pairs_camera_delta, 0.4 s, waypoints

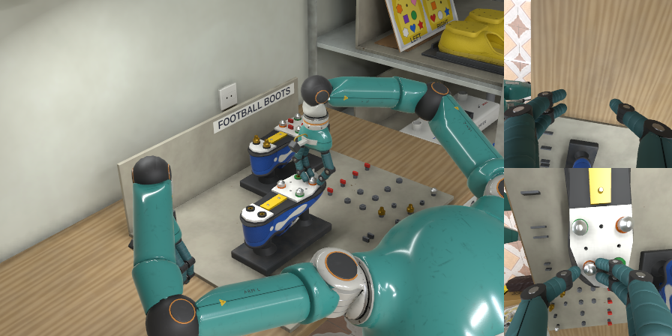R 153 22 1747, 2 85 53, -71 -36 60, 21, tips 0 -19 145, 12 19 147, -12 19 147. L -172 214 1441, 6 86 51, -81 -25 52, 62, tips 0 40 145, 12 -39 146, -12 -39 147. Base. Camera 1076, -5 -86 -50

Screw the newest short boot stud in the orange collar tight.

R: position x=-1 y=+0 z=-1 rotation rx=+0.0 ry=+0.5 rz=+0.3 grip=-13 thumb thumb_x=+0 thumb_y=+7 thumb_z=+0 index index_x=+0 index_y=-5 index_z=+0 middle middle_x=+0 middle_y=-7 middle_z=+0 | L: grip=+1 thumb thumb_x=+0 thumb_y=+0 thumb_z=+0 index index_x=+0 index_y=+0 index_z=+0 middle middle_x=+0 middle_y=+0 middle_z=+0 | base forward=+0 left=+0 turn_left=+0.0
